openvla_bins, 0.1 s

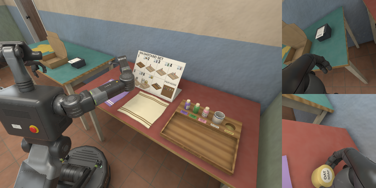R -171 -183 1274, 2 77 64, -11 -63 77, 49, tips 15 13 125, 23 77 126, 7 76 125, -10 41 66, -22 39 60. L -793 -161 1065, 2 77 64, -16 63 -76, 57, tips 15 -11 124, 24 -83 125, 6 -83 126, -10 -40 66, -22 -39 59. Base. Camera 707, -2 -77 -64

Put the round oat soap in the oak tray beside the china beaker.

128 128 128 128 128 128 89 128 131 127 128 129 127 128 126 127 128 128 128 128 128 128 128 128 128 128 128 128 151 128 128 128 128 128 128 128 128 128 128 128 128 128 128 128 128 128 128
